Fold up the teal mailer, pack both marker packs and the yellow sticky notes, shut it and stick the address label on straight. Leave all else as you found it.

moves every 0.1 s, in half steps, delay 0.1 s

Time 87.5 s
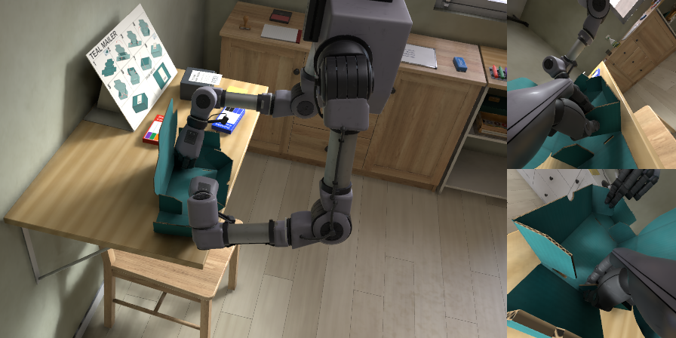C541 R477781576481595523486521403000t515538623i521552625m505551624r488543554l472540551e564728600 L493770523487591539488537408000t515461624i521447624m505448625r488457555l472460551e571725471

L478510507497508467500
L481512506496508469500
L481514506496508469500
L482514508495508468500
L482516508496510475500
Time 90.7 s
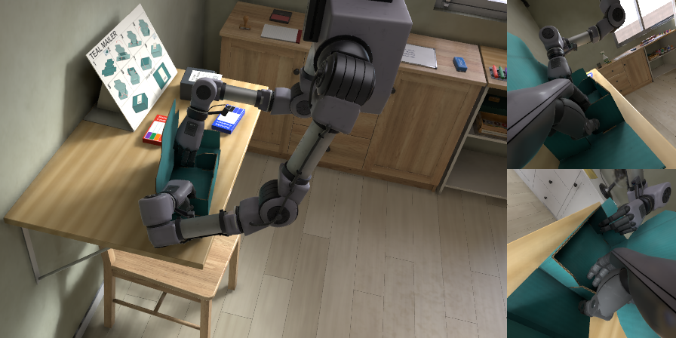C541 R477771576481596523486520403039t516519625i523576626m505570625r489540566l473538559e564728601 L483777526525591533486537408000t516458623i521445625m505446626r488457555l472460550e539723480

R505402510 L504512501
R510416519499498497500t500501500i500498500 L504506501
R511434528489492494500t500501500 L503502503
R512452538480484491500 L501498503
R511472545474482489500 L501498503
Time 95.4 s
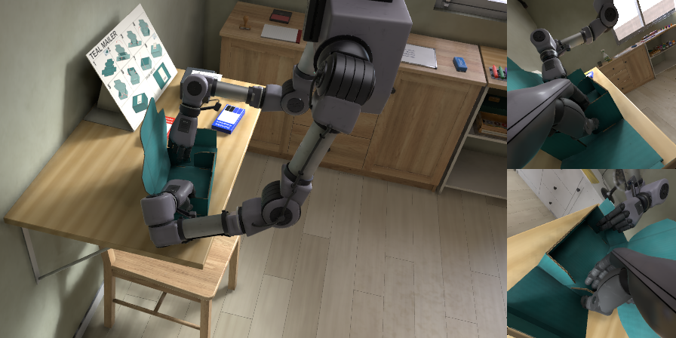C541 R473772577485596522491521403019t515529625i522562626m505564625r489540566l473538559e557727603 L483777526521592533486536408000t516457622i521444625m505446626r488457555l472460549e541724479

Rt500505500i499493500m500495500
Rt500505500m500495500
Rt500505500i500495500m500495500
Rt500505500m500494500
Rt500504499i500496499m500498499
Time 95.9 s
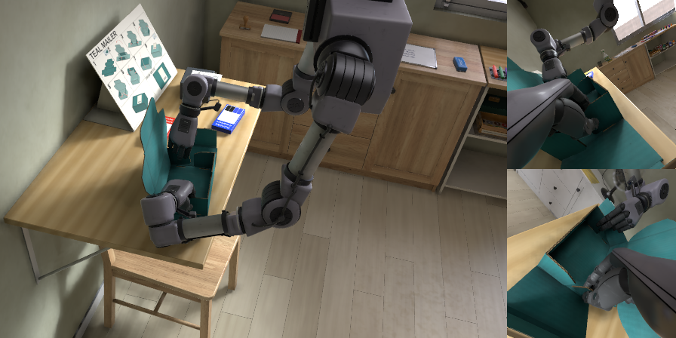C541 R473772577485596522491521403003t515536625i521553626m505555626r489540566l473538559e557727603 L483777526521592533486536408000t516457622i521444625m505446626r488457555l472460549e541724479

Rt501511496i499493497m500496497r500500498l500500499
Rt502519492i499489495m500493495r500500497l500500497
Rt503521491i499488495m500492496r500500497
R504506501t503521491i499487495r500500497l500500498
R508512501501500503500t503520492r500500497l500500498 L503514503498502493500
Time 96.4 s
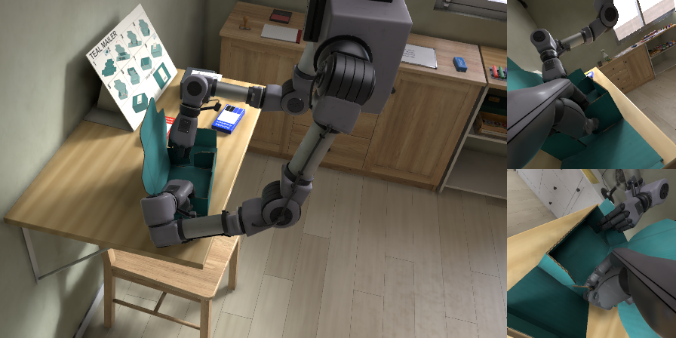C541 R473772577485596522491520403000t515539624i521552626m505552624r489540563l473538556e557727603 L483777526521592533486536408000t516457622i521444625m505446626r488457555l472460549e541724479

R510514502501500504500r500500497l500500498 L505514504499500491500
R510516502501500504500t503521492r500500497l500500498 L506514502500500489500
R508514501501500503500
R508514503501500503500r500501497l500501498 L506516502
L506514500499500496500
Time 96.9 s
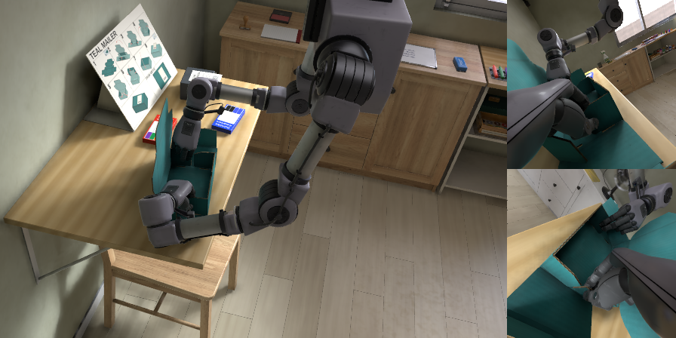C541 R475774577481596522490520403000t515538624i521551626m505551623r489540559l473538554e561727602 L483777526525591533487537408000t516457622i521444625m505446626r488457555l472460551e539723480

R501508503 L506514500
Rt503522491m500495498r500501499l500501499
hold
hold
R499504502r500501499l500501499 L508510501499500504500
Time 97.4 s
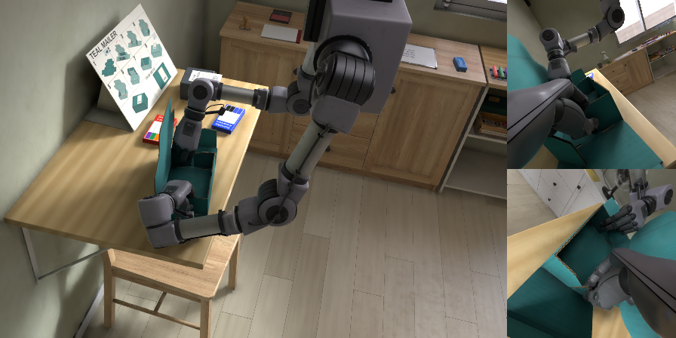C541 R475775577481596522490520403000t515538624i521551626m505551623r488542556l472540552e562727602 L483777526526591533487537408000t516456622i521444626m505445626r488457555l472460551e538723480

R499502502501500498500 L510504502500500511500
L511504500499500515500
R499504502 L509504499499500515500
L507504498501496509500
L505506498501492503500
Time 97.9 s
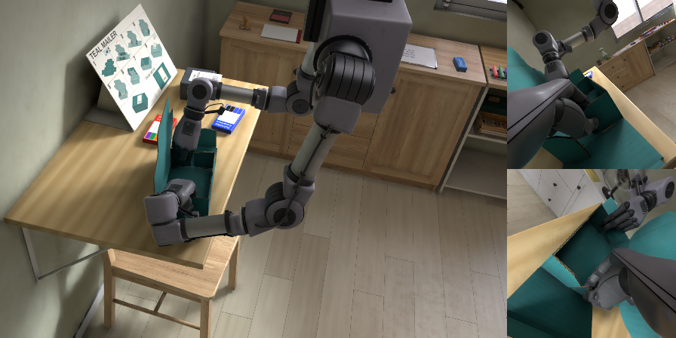C541 R475774577481596522490520403000t515538624i521551626m505551624r488543556l472540551e561727602 L483777526516593533484535408000t516457622i521444625m505446626r488457555l472460551e543725479

Rm500496498 L504506495500490500500
L504506495500490500500
L503506497500492500500
hold
hold
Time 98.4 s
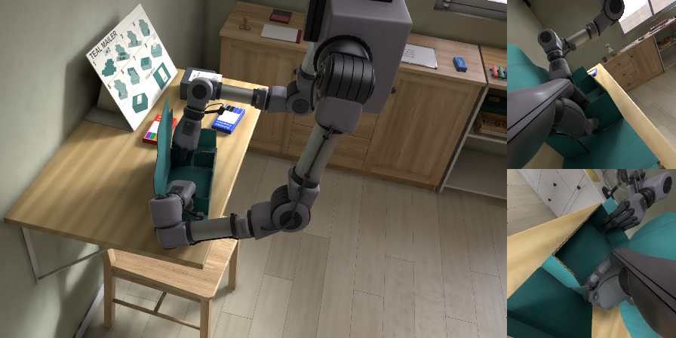C541 R475774577481596522490520403000t515538624i521551626m505551624r488543556l472540551e561727602 L483777525514593535491536407000t516457622i521444625m505445626r488457555l472460551e546725478

L503506497499496497500
L502508494500492494500
L501508496500492489500
Ri499487494m500496499 L501508498500496487500
L502510501500500487500
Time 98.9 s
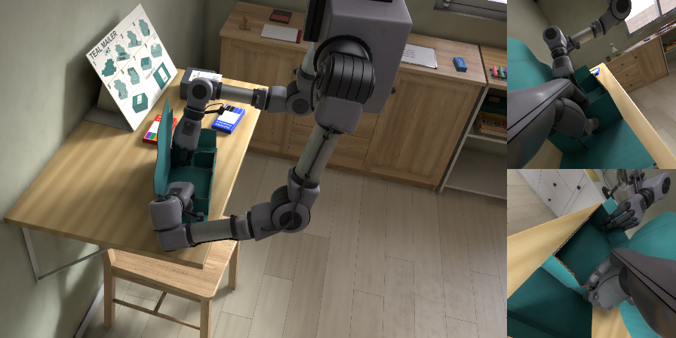C541 R475774577481596522490520403000t515538624i521551626m505551624r488543556l472540551e561727602 L483777524517592535497536407000t516457622i521444626m505446626r488457555l472460551e546725477

L502512501502500490500
L501512503501500492500
R499504502
L503512503499506496500
L502512507499512496500
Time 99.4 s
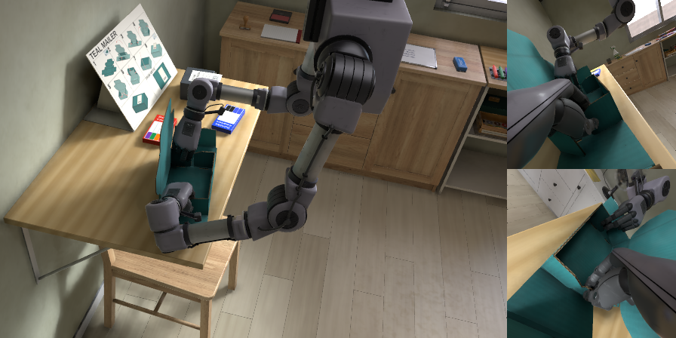C541 R475775577481596522490520403000t515538624i521551625m505551624r488543556l472540551e561727602 L483777524521591536498537407000t516457622i521444626m505446626r488457555l472460550e544724477

L503512510499514496500
L503512510499514496500
Rm500497499 L504512508499514496500
L504512508499512496500
L504512506499508496500t502485494i499512495m500513493
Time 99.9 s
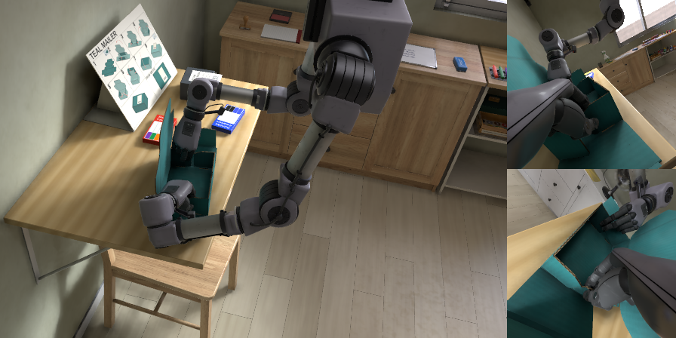C541 R475774577481596522490520403000t515538624i521551625m505551624r488543556l472540551e561727602 L483777526525591533487537408000t516457622i521444626m505446626r488457555l472460550e539724480

hold
hold
R499502502 L506510500501500504500
R499502502501498498500 L507508498500498513500
R499502502 L508506496498490510500
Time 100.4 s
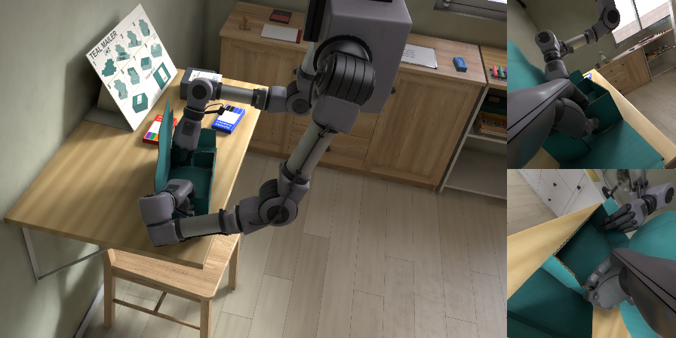C541 R475774577481596522490520403000t515538624i521551625m505552624r488543556l472540551e561727602 L483777526523592533484537408000t516457622i521444625m505446626r488457555l472460551e539724480

L507506494499484502500
L505508493501484496500
L503510492500488494500
L503512497500494489500
L503514499501498485500
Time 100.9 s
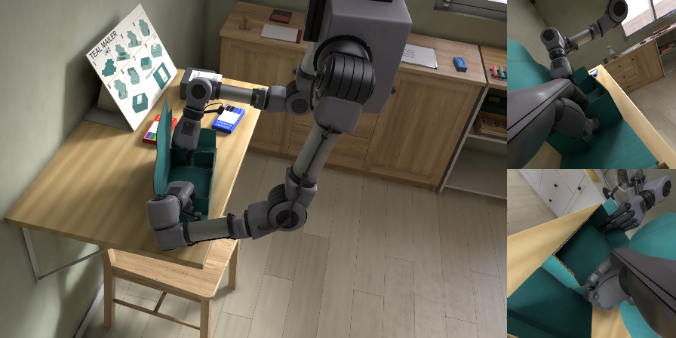C541 R475774577481596522491520402000t515538624i521551625m505552624r488543556l472540551e560727602 L483777525519592535494537407000t516457623i521444625m505446626r488457555l472460551e544725478

L502514501500498487500
Rt502517494i499489496m500498500
Rt501506498i500496499m500499500
Rt500499500i500500499m500501500
Ri500500499
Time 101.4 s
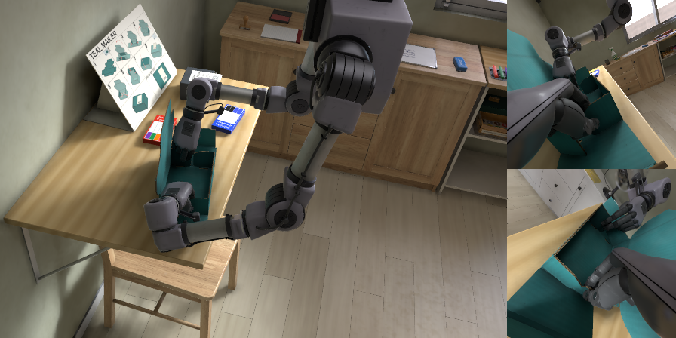C541 R475774577482596522491520403000t515537624i521552626m505552625r488543556l472540551e560727603 L483777524522591536496537407000t516457623i521444625m505446626r488457555l472460550e543724478

Rt500500499i500501500m500501500 L504514501
Rt500500499i500501500m500501500
Rt500498500i500503500m500503500
Rt500493500i501508500m500508500r500499503l500499502
Rt500490501i501513500m500511501r500499505l501498505
Rt500491500i501512500m500511501r500499505l501497506
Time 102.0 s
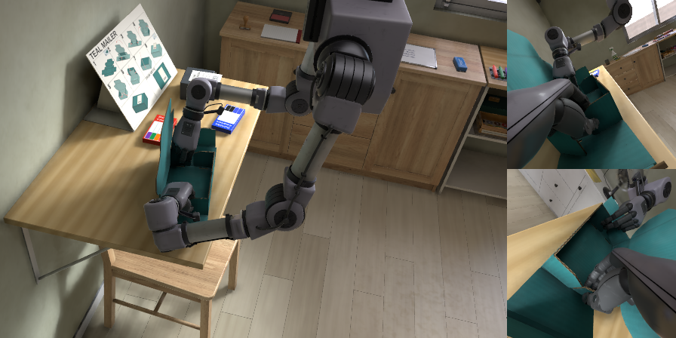C541 R475775577482596522491521403012t515532624i521558626m505558624r488542557l472540552e560727602 L483777524522591536497537407000t516457623i521444625m505446626r488457555l472460550e543724478

Rt500496500r500499506l500498505
Rr500499505l500500504
Rt500501500r500499504l500500502
hold
Rt500499500i500502500m500502500l500500501
R502494501t500496500i500504500m500504500r500500501
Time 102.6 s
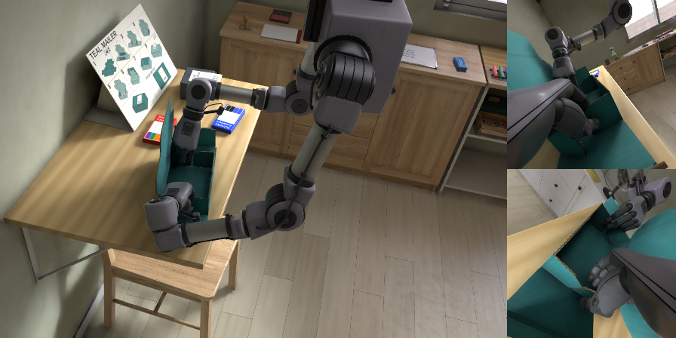C541 R475775577482596522491521403027t515526624i522568625m505567625r489540565l473537559e560727602 L483777524522591536497537407000t516457623i521444625m505446626r488457555l472460550e543724478

R502486501
R500474500
R499460502
R499438502
R501420503
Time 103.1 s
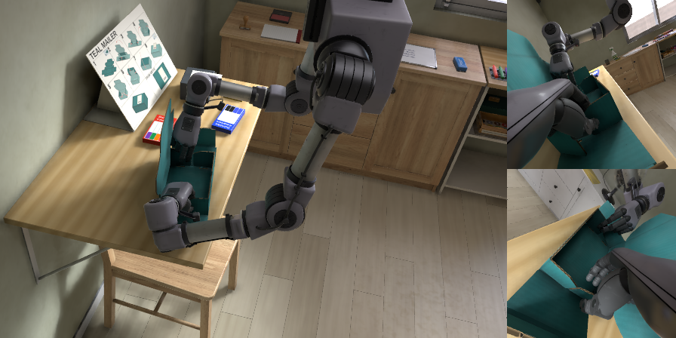C541 R475769577482596522491521403034t515522624i523571626m505571625r489540566l473538560e560727602 L483777524522591536497537407000t516457623i521444625m505446626r488457555l472460550e543724478

R505410508
R510420519499498497500
R511454529489492494500
R510490538481486489500
R509506546475484487500
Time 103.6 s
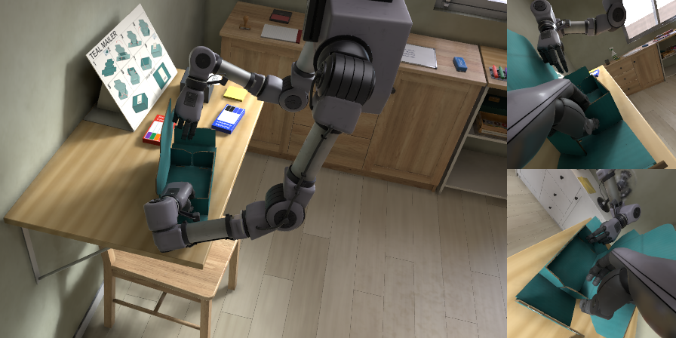C541 R477749580482597518494517402034t515522624i523571626m505571625r489540566l473538560e555726609 L483777524522591536497537407000t516457623i521444625m505446626r488457555l472460550e543724478

R509508546473486488500
R511508546471488487500
R511510546469492486500
R510512548468498488500
R512512549469502491500
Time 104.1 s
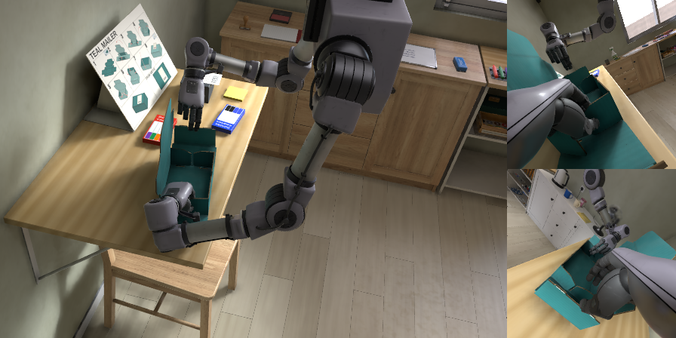C541 R480751591493599490507491401034t515522624i523572626m505571625r489540566l473538560e553722628 L483777524522591536497537407000t516457623i521444625m505446626r488457555l472460550e543724478

R513510547469506493500
R513510545470510493500
R513510545472514494500
R512510543474516497500
R507508526484510498500
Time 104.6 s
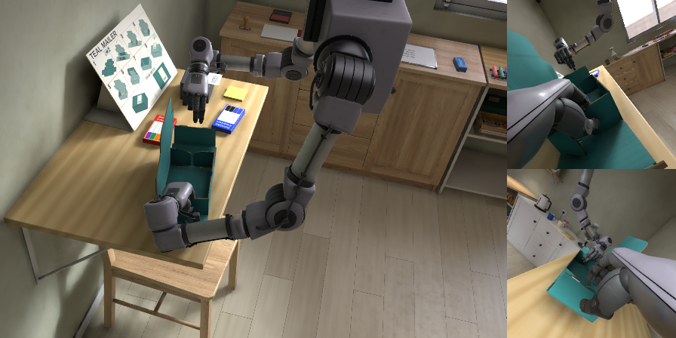C541 R483753603498592462498462408034t515522624i523572626m505571625r489540566l473538560e558718640 L483777524522591536497537407000t516457623i521444625m505446626r488457555l472460550e543724478

hold
hold
hold
L504510501
L504506501
hold
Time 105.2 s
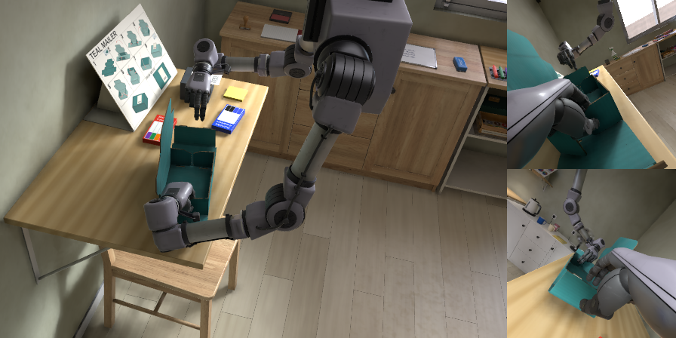C541 R484754606497589455494455411034t515522624i523572626m505571625r489540566l473538560e560717642 L483777524522591535497537407000t516457623i521444625m505446626r488457555l472460550e543724478

hold
hold
L504506501
L504504501
hold
hold
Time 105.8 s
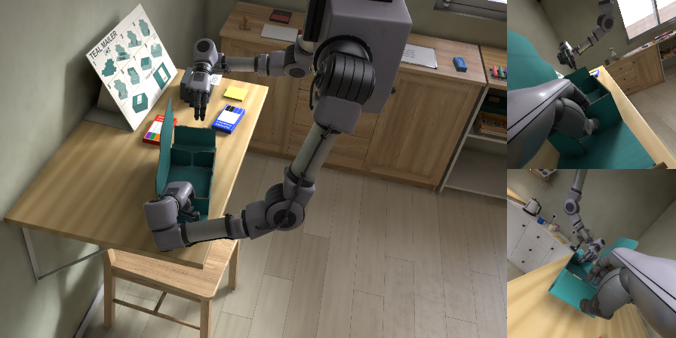C541 R484754606497590456494455411034t515522624i523572626m505571625r489540566l473538560e560717642 L483776524523591535497537407000t516457623i521444625m505447626r488457555l472460550e543724478

L504502501
hold
L502502501
hold
hold
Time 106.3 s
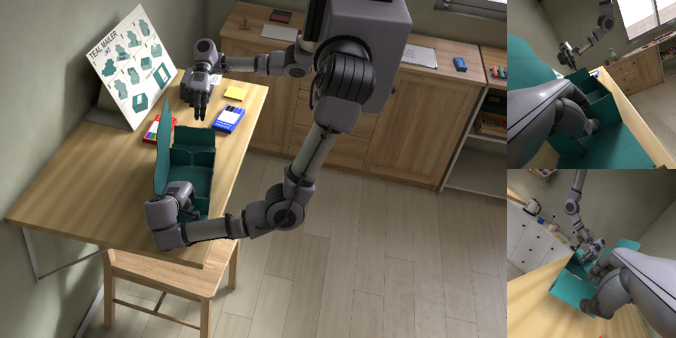C541 R484754606497590456494455411034t515522624i523572626m505571625r489540566l473538560e560717642 L483776525524590535497537407000t516458623i521444625m505447626r488457555l472460551e543724478

R498518499 L502506501499500497500
R497534497497500501500 L502510501499500496500
R496540494 L503512499
R496540492498498499500t500498500i500501500m500502500 L504514499500500494500
R497530478498498499500t500497500i500503500m500503500 L504514501t501484493m500511494
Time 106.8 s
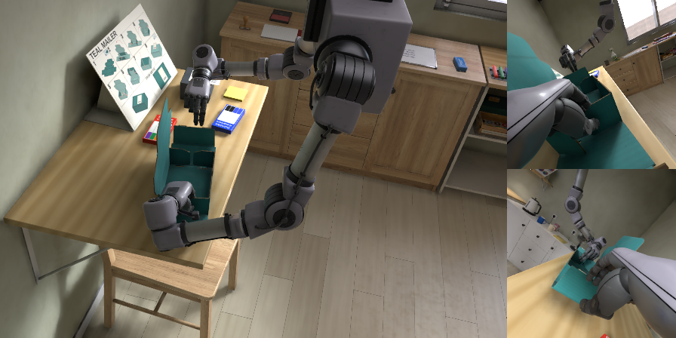C541 R483760605497589454494454411034t515522624i523572626m505571625r489540566l473538560e559718639 L483776524524590535497537407000t516457623i521444625m505447626r488457555l472460550e542724478

R499518461497500501500t500499500i500501500m500501500
R501508462497500501500t500496500i500504500m500504500
R500502470t500495500i500505500m500506500
R499500474i501506500m500505500
R500500472498500499500t500499500i500502500m500500499
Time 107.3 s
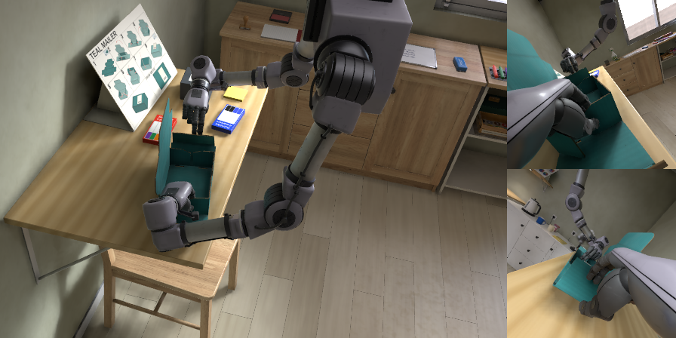C541 R483764597497588452495452412044t515518624i523576626m505577625r489540566l473538560e557721633 L483776524525590535497537407000t516457623i521444625m505447626r488457555l472460549e542724478

R501500475496500501500t500497500i500504500m500501500
R499500478494500500500t500495500i501507499m500505500
R500500487
Ri501506500m500503500
Ri500502500
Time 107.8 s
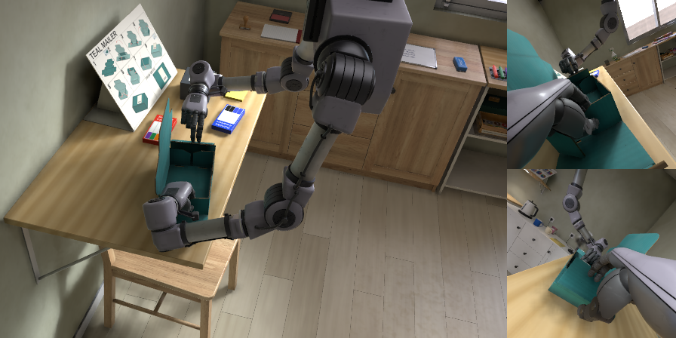C541 R482764591497586449495449414056t515512624i524584625m505582625r489540566l473538560e557722629 L483776524525590535497537407000t516457623i521444625m505447626r488457555l472460549e542724478

Ri500499500
Ri500497500
R501500498i500497501
R500500487496500501500
R500502477489500500500t501499500m500501500
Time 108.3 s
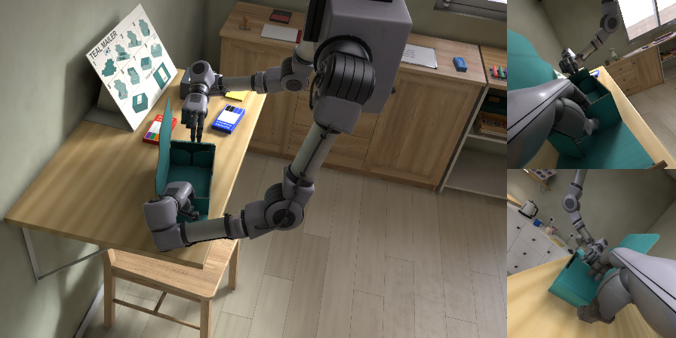C541 R482764590497586449495449414057t514511624i524583625m505583625r489540566l473538560e557722629 L483776524525590535497537407000t516457623i521444625m505447626r488457555l472460549e542724478

R500504466480500501500
R500506460478502503500t500501500i500499500m500499500
R501508456485500501500t500501500m500499500
R501508458m500498500
R500508466513500498500t500506500i500498500m500498500r500500499l500500499
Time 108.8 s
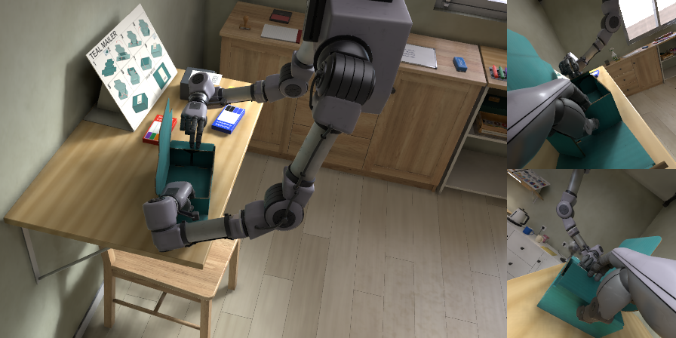C541 R482765580496578437496437423057t515511624i524582626m505583625r489540566l473538560e556724622 L483776524525590535497537407000t516457623i521444625m505447626r488457555l472460549e542724478

R501510473526500499500t501515499i500494499m500494499r500500497l500500498
R502510484526500499500t501512499i500496499m500496499l500500497
R501510492520502499500t501507500i500497500m500496500r500500497
R499510496517500500500t500505500i500498500m500497500
R499510496517500500500
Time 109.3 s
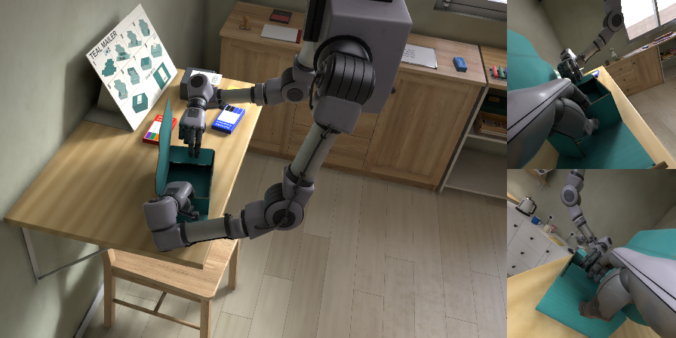C541 R482768575497587452495451413045t515518624i523577625m505578625r489540563l473538557e558725618 L483776524525590535497537407000t516457623i521444625m505447626r488457555l472460549e542724478

R501510498513500498500
R502510501511500498500
R501508503509500499500t500506499i500497500m500497500
R501508503509500499500i500496500
R502510505m500496500r500500501
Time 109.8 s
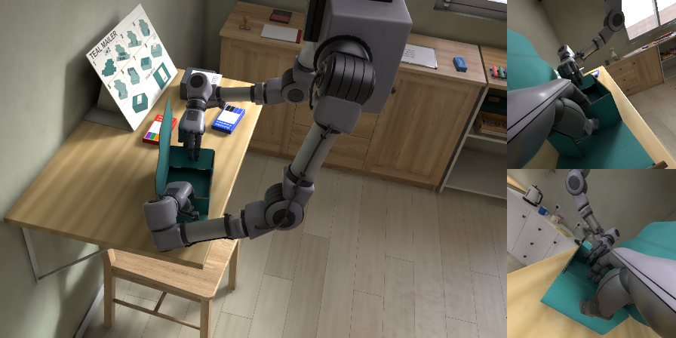C541 R482770575498593463495463407040t515521624i523575625m505576625r489540562l473538557e558726617 L483776524525590535497537407000t516457623i521444625m505447626r488457555l472460549e542724478

R502508505500500500500t501504500i500496500m500496500
R502508505
R503506503t501504500i500497500m500497500
R503506503t500505499i500496499m500497499
R502508505496500501500m500497499
